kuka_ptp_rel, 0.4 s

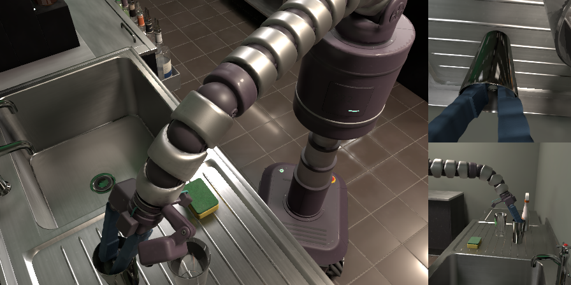R joints 37 30 -6 0 -13 20 9, 773 -467 119, 34 -37 -87, 54 83 -14, 19. Torso joints 341. Camera 1048 -207 878, -64 -14 -76, -21 98 0

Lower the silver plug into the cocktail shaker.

PTP_REL {A1 0.01, A2 -0.26, A3 -0.06, A4 0.27, A5 0.14, A6 -0.06, A7 0.16}
GRIP(34.2)
